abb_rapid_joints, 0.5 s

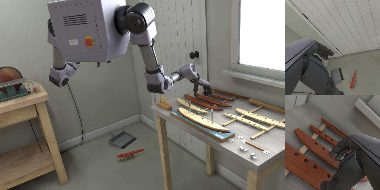R joints 16 -3 70 -25 -56 39, 569 -300 56, 0 0 -100, 86 -51 0, 59, tips 15 10 124, 24 83 125, 5 84 125, -14 84 122, -36 84 110. L joints 4 31 130 26 -92 18, 460 354 294, 1 0 -100, -100 1 -1, 96, tips 15 12 123, 26 -105 124, 5 -106 125, -16 -106 122, -39 -100 104. Torso joints 657. Base. Camera -830 -727 661, 79 49 -36, 48 -87 -13
T_ROB_R: MoveAbsJ [16.0,-2.6,70.3,-24.8,-55.8,39.1], vmax, fine, tool0;
T_ROB_R: g_MoveTo 58.8;
T_ROB_R: Set_thumb [15.1,9.8,124.1];
T_ROB_R: Set_index [23.8,83.3,125.4];
T_ROB_R: Set_middle [5.0,83.8,125.2];
T_ROB_R: Set_ring [-14.1,83.7,122.0];
T_ROB_R: Set_little [-35.7,83.6,109.5];
T_ROB_L: MoveAbsJ [4.3,31.0,129.7,25.8,-92.1,18.5], vmax, fine, tool0;
T_ROB_L: g_MoveTo 96.0;
T_ROB_L: Set_thumb [15.0,12.2,123.0];
T_ROB_L: Set_index [25.9,-105.4,124.4];
T_ROB_L: Set_middle [5.0,-106.2,125.3];
T_ROB_L: Set_ring [-16.1,-106.3,121.7];
T_ROB_L: Set_little [-39.3,-100.2,103.7];
Set_torso [657.4];
Set_base [0.0,0.0,0.0];

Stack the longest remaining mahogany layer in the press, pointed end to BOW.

T_ROB_R: MoveAbsJ [15.9,-2.6,70.3,-25.0,-55.8,39.2], vmax, fine, tool0;
T_ROB_R: g_MoveTo 58.6;
T_ROB_R: Set_thumb [15.0,9.9,124.1];
T_ROB_R: Set_index [24.0,83.2,125.4];
T_ROB_R: Set_middle [5.0,83.7,125.1];
T_ROB_R: Set_ring [-14.2,84.2,122.0];
T_ROB_R: Set_little [-36.2,84.0,109.7];
T_ROB_L: MoveAbsJ [4.2,31.2,129.8,26.0,-91.9,18.6], vmax, fine, tool0;
T_ROB_L: Set_thumb [15.0,12.0,123.1];
T_ROB_L: Set_little [-39.7,-100.1,103.8];
Set_base [-8.9,14.6,0.1];
